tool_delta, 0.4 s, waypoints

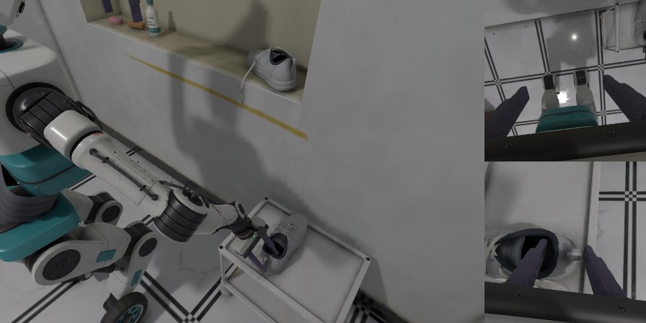R 111 893 456, 50 86 -13, -61 24 -75, 62. L -331 210 830, 0 100 0, 79 0 -61, 128. Camera 1369, 1 68 73, 100 -2 0

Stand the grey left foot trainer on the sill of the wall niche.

R500500500501499498439 L500500500
